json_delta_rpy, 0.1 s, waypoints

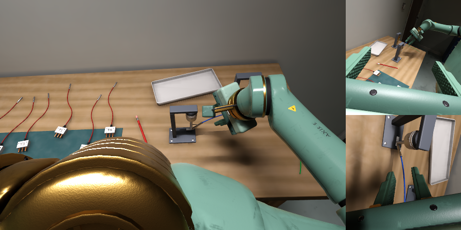R 314 -462 967, 48 18 -86, 84 17 51, 30. L 337 145 1160, 10 -99 -7, -99 -11 5, 110. Base. Camera 3 -284 1457, 58 -11 -81, -27 -96 -6

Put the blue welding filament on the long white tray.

{"right": {"position": {"x": 20.4, "y": 8.6, "z": -45.0}, "rotation": {"roll": -6.8, "pitch": -1.9, "yaw": -2.8}, "grip": 0.23}, "left": {"position": {"x": 0.1, "y": 0.1, "z": -0.4}, "rotation": {"roll": -0.1, "pitch": 0.0, "yaw": -0.5}}, "base": {"forward": -0.1, "left": 0.0, "turn_left": 0.0}}
